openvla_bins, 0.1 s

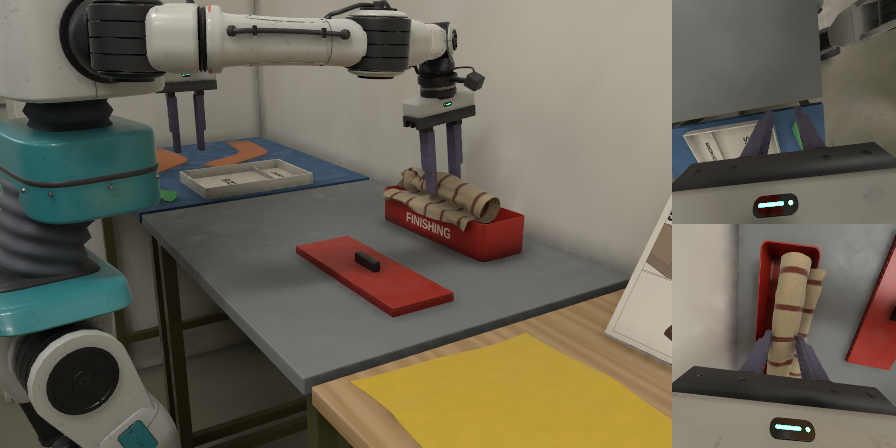R 200 -76 1220, 11 93 36, -86 27 -44, 44. L -317 -169 1413, 2 95 31, -89 16 -44, 40. Base. Camera 408, -1 -95 -31

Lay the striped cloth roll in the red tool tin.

131 137 132 128 128 128 76 128 128 128 128 128 128 80 128 128 128
